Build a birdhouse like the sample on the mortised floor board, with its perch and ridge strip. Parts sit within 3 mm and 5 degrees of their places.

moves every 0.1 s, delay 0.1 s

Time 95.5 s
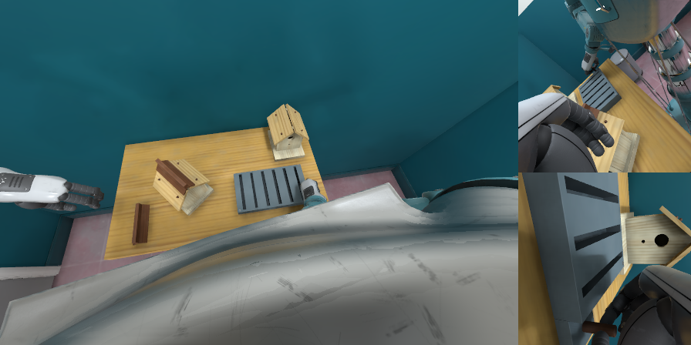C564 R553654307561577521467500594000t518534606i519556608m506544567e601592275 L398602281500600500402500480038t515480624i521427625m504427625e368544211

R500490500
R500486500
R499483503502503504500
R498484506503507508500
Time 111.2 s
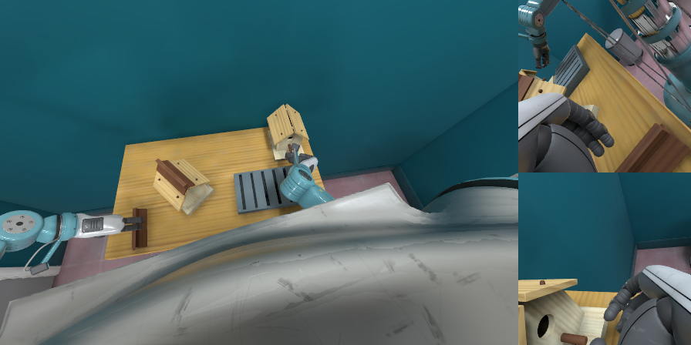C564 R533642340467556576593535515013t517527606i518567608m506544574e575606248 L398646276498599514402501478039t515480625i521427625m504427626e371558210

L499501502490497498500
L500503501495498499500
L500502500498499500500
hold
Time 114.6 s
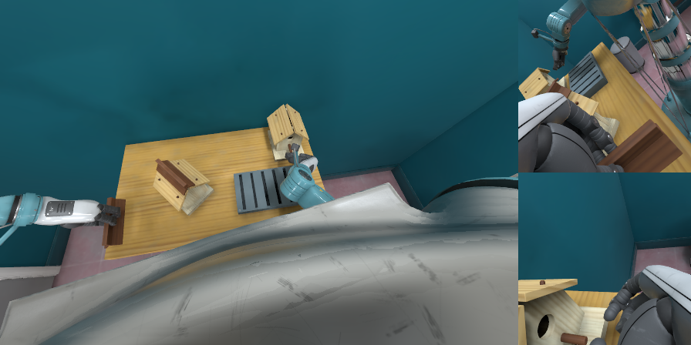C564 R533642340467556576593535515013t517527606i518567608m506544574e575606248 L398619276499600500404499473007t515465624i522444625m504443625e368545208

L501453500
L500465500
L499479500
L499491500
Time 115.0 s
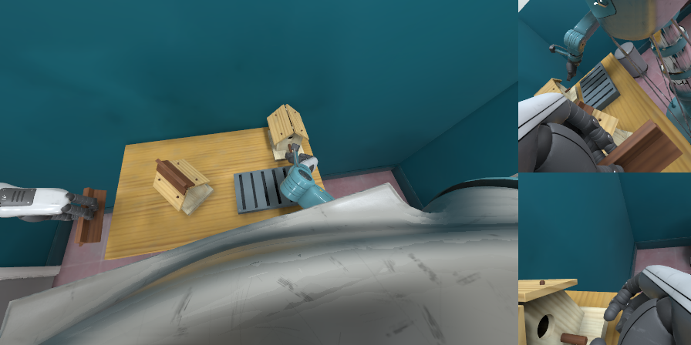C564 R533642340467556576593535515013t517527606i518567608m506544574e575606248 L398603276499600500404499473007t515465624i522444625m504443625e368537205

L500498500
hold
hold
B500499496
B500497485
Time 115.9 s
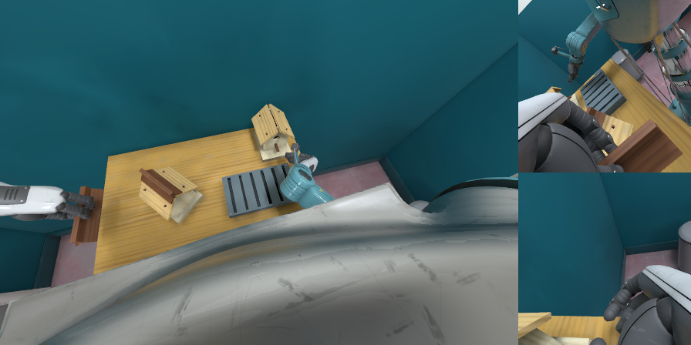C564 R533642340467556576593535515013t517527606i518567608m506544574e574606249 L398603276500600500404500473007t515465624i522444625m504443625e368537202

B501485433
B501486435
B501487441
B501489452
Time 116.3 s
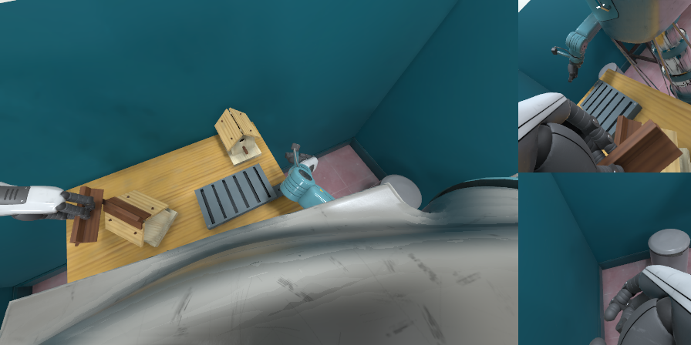C564 R533642340466556576592535515013t517527606i518567608m506544574e574606249 L398603276500600500404500473007t515465624i522444625m504443625e368537202

B501493467
B501497483
hold
hold
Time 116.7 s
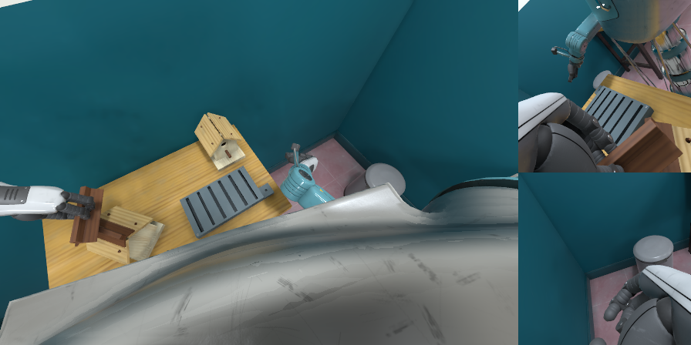C564 R533642340466556576592535515013t517527606i518567608m506544574e575606248 L398603276500600500404500473007t515465624i522444625m504443625e368537205

hold
hold
hold
hold
L505500506500499500500
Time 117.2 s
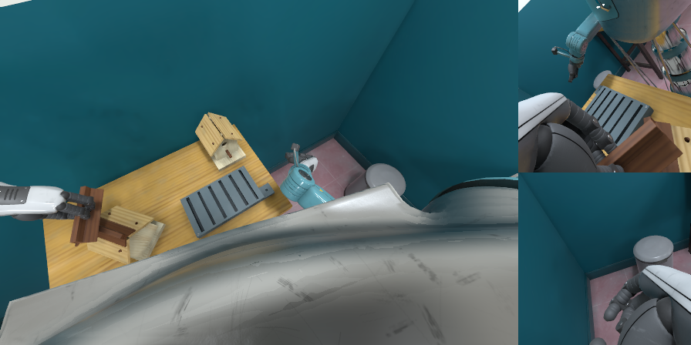C564 R533642340467556576593535515013t517527606i518567608m506544574e575606248 L398603276500600500404500473007t515465624i522444625m504443625e368537205

L511501514500498500500
L520502525500497500500
L526502534500496500500
L531502540500496500500
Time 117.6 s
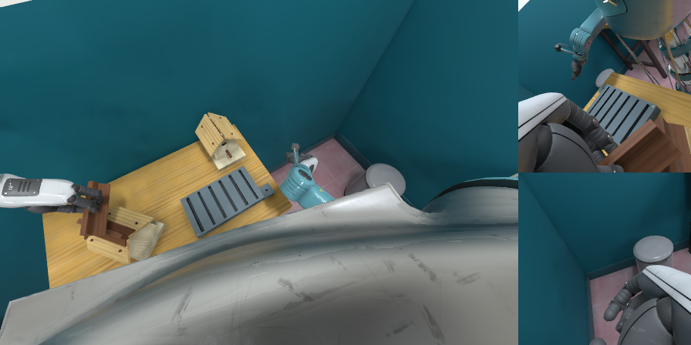C564 R533642340467556576593535515013t517527606i518567608m506544574e575606248 L404604283500600500405500470007t515465624i522444625m504443625e368548213

L533502543501495500500
L534503543501495500500
L534503543501495500500
L534502543501495500500
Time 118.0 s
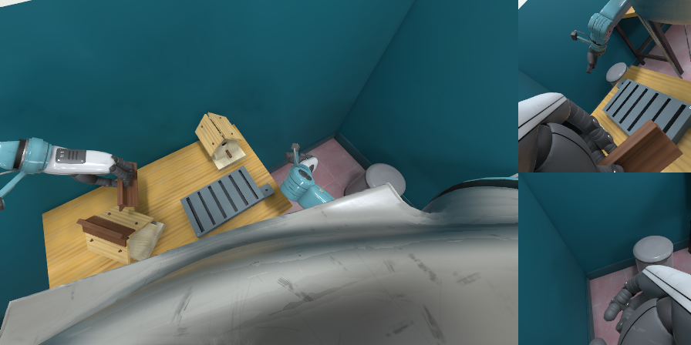C564 R533642340467556576593535515013t517527606i518567608m506544574e575606248 L417605301500600500407500464007t515465624i522444625m504443625e373562230

L534502543500495500500
L534503542500495500500
L534503542501495500500
L533503543501494500500
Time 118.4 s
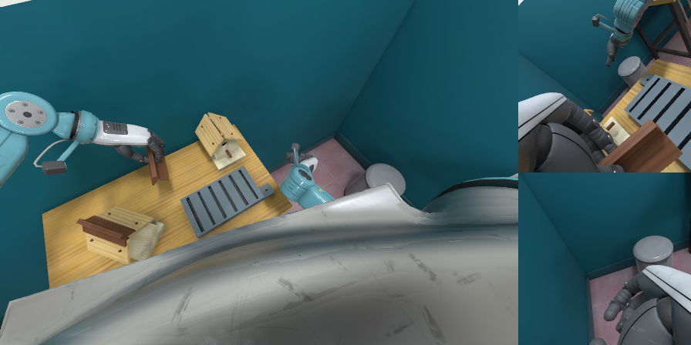C564 R533642340467556576593535515013t517527606i518567608m506544574e575606248 L430606317500600499409500458007t515465624i522444625m504443625e380568245

L533503543501494499500e527503540
L534503543501495499500
L534503543501495500500
L533503542501495500500
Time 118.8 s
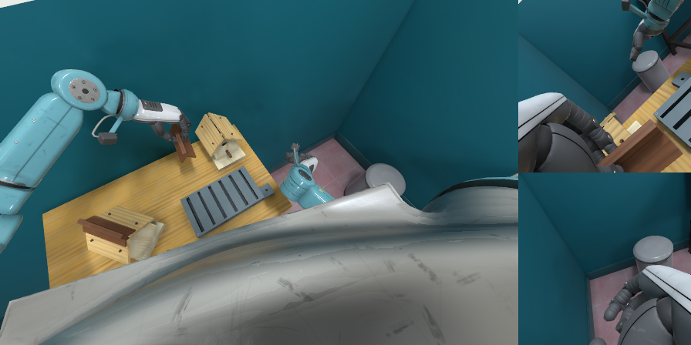C564 R533642340467556576593535515013t517527606i518567608m506544574e575606248 L444607335501600500413501451007t515465624i522444625m504443625e392570262

L532503542501495500500
L530505538501495500500
L526508532501496500500t502486495i498510496
L517512522
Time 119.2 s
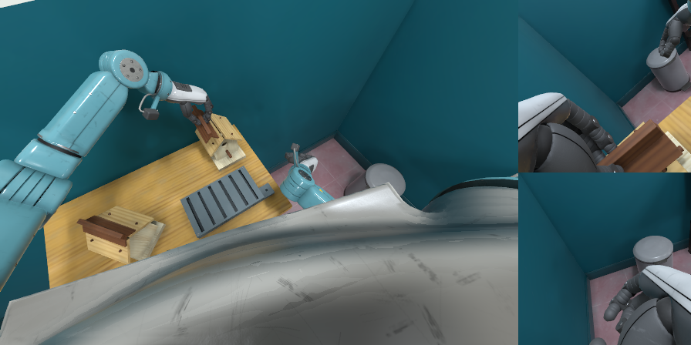C564 R533642340467556576593535515013t517527606i518567608m506544574e575606248 L458609352501600500416500445007t515465624i522444625m504443625e407569277

L508515512501499500500
L502514505501499500500
L500510502
L500505500
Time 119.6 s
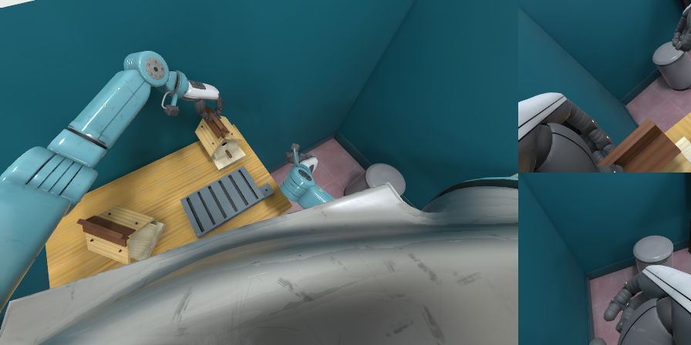C564 R533642340467556576593535515013t517527606i518567608m506544574e575606248 L463614358501600500418501443007t515465624i520444625m504443625e415569281

L500502500
hold
hold
hold
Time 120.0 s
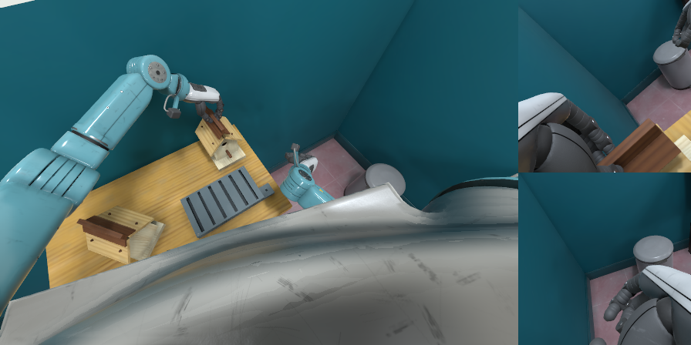C564 R533642340467556576593535515013t517527606i518567608m506544574e575606248 L463615359501600501418501443007t515465624i520444625m504443625e415569281

L499502500500502499500
L499504500499504499500
L500507500499503499500
L500509500
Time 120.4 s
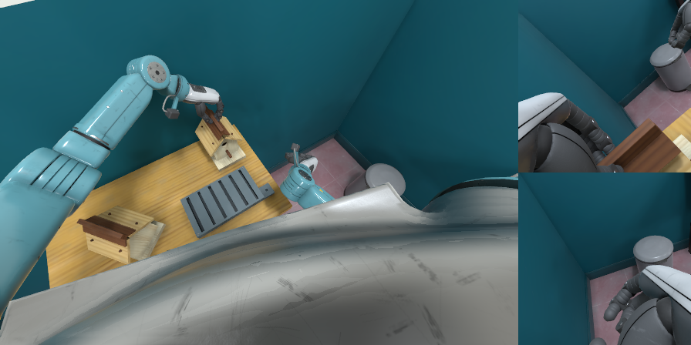C564 R533642340467556576593535515013t517527606i518567608m506544574e575606248 L462617359502600500416501446007t515465624i520444625m504443625e416569281

L499509499
L500506500
hold
hold
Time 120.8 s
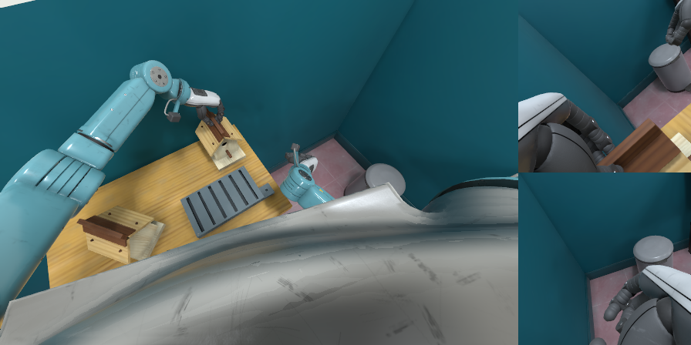C564 R533642340467556576593535515013t517527606i518567608m506544574e575606248 L462619359502600500416502446007t515465624i520444625m504443625e417570281

Lt501489497i500507498m501504499
L500500500t500496499i500502499m500501499
Lt500501500i500499500m500499500
Lt500501500i500499500m500498500
L499496500t500502500i500498500m500498500
L499491500t500502500i500498500m500497500
L500482497t500505500i500493500m500493500
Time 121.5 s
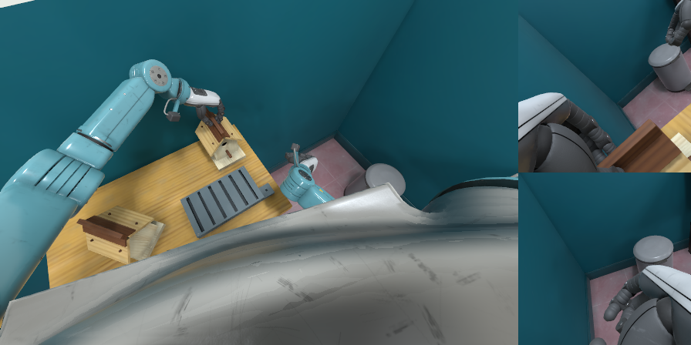C564 R533642340467556576593535515013t517527606i518567608m506544574e575606248 L462617358502600500416501446013t515468624i520441625m504441625e416570281

L500475493t500511500i500488500m500488500
L500470486t500511500i500487500m500487500
L501467479i501491500
L501466475e476494491
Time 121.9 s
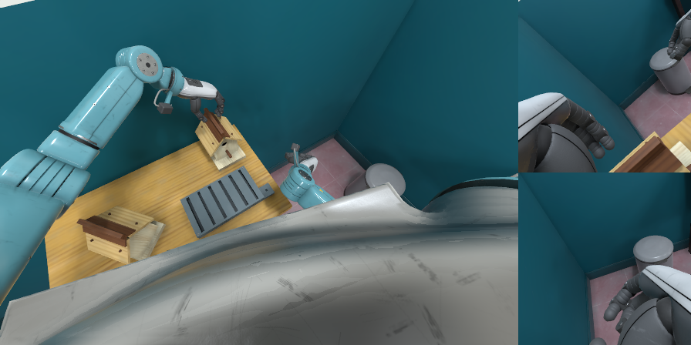C564 R533642340467556576592535515013t517527606i518567608m506544574e575606248 L462607354502600500416502446035t515478624i520429625m504428625e412568280

L501468474e478492492
L501476479i500499500
L500484486
L500492494
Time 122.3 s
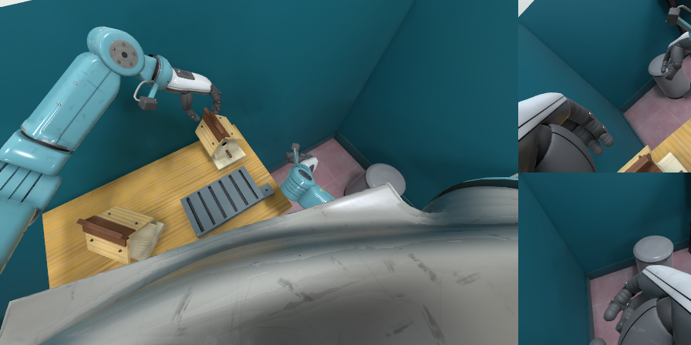C564 R533642340467556576593535515013t517527606i518567608m506544574e575606248 L463595345502600500416502446040t515481624i521426625m504426625e403566276

hold
hold
hold
hold
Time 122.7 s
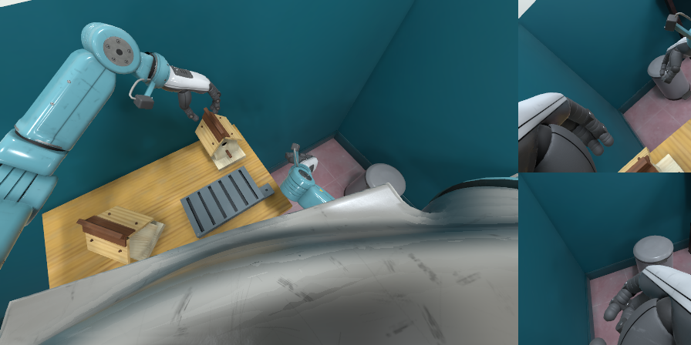C564 R533642340467556576593535515013t517527606i518567608m506544574e575606248 L463594344502600500416501446040t515481624i521426625m504426625e403565276

hold
hold
hold
hold
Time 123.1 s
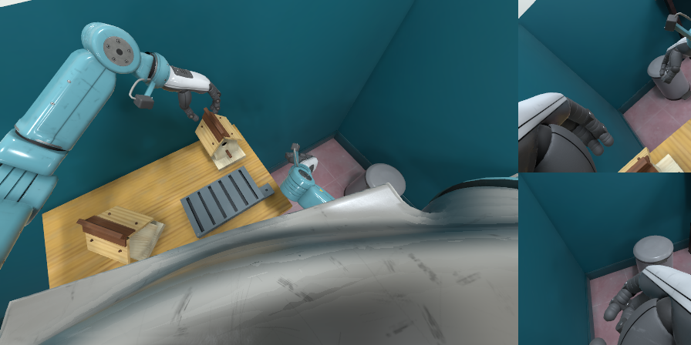C564 R533642340467556576593535515013t517527606i518567608m506544574e575606248 L463594344502600500416501446040t515481624i521426625m504426625e403565276

hold
hold
hold
hold
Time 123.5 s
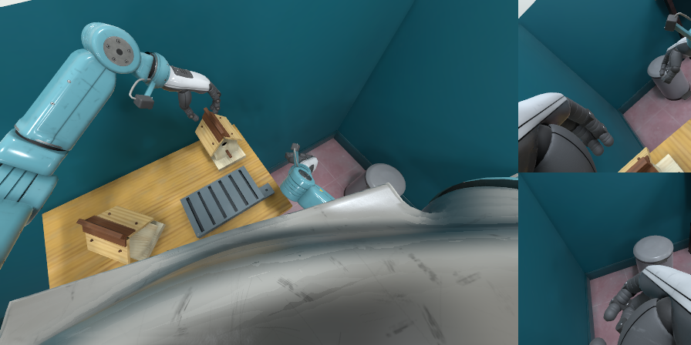C564 R533642340467556576593535515013t517527606i518567608m506544574e575606248 L463594344502600500416501446040t515481624i521426625m504426625e403565276

done
